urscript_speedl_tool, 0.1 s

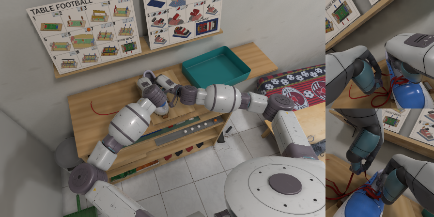R -44 949 759, -47 82 33, -49 -55 68, 0, tips 29 55 100, 26 60 154, 8 55 93. L -97 926 707, -11 97 24, 49 26 -83, 0, tips 23 -50 133, 28 -64 136, 9 -56 79. Base. Camera 1826, 0 84 54, 100 0 0

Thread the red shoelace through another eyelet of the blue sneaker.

speedl(in_tool([0.000, 0.000, 0.000, 0.00, 0.00, 0.00]), a=5) # right
rq_move(255) # right
set_thumb([0.000, 0.000, 0.000]) # right
set_index([0.000, 0.000, 0.000]) # right
set_middle([0.000, 0.000, 0.000]) # right
speedl(in_tool([0.019, 0.010, -0.003, 0.00, 0.00, 0.00]), a=5) # left
rq_move(255) # left
set_thumb([0.000, 0.000, 0.000]) # left
set_index([0.000, 0.000, 0.000]) # left
set_middle([0.000, 0.000, 0.000]) # left
set_base([0.000, 0.000, 0.00])
